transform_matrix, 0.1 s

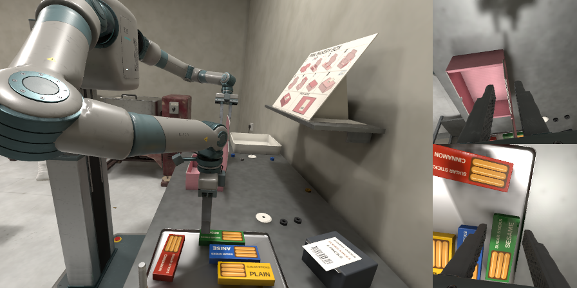R 441 -380 72, 0 0 -100, 5 100 0, 56. L 543 237 248, -4 -42 -91, 100 -6 -2, 30. Base. Camera 418 -889 461, 7 96 -28, 100 -6 6
right matrix: -0.999 0.053 0.000 0.441 0.053 0.999 0.000 -0.380 0.000 0.000 -1.000 0.072; gripper: 0.056
left matrix: 0.047 0.998 -0.043 0.543 0.906 -0.061 -0.420 0.237 -0.422 -0.019 -0.907 0.248; gripper: 0.030
base: 0.000 0.000 0.000

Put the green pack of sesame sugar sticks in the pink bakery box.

right matrix: -0.999 0.053 -0.001 0.442 0.053 0.999 0.000 -0.379 0.001 0.000 -1.000 0.059
left matrix: 0.047 0.998 -0.043 0.543 0.906 -0.061 -0.419 0.237 -0.421 -0.019 -0.907 0.248
